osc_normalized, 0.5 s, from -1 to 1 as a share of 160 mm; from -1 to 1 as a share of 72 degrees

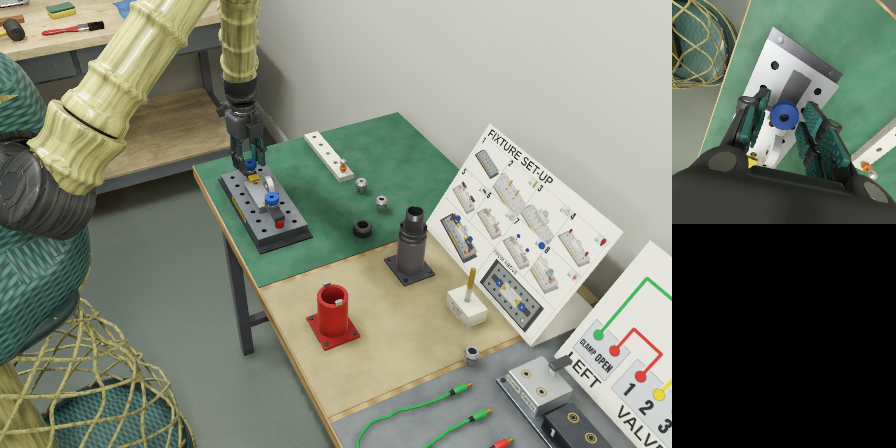R 635 -61 950, -1 -1 -100, 99 -17 -1, 45. Camera -216 -1115 1894, 57 50 -66, 66 -75 0

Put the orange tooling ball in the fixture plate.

[0.022, -0.017, 0.106, 0.000, 0.000, 0.000, 0.20]
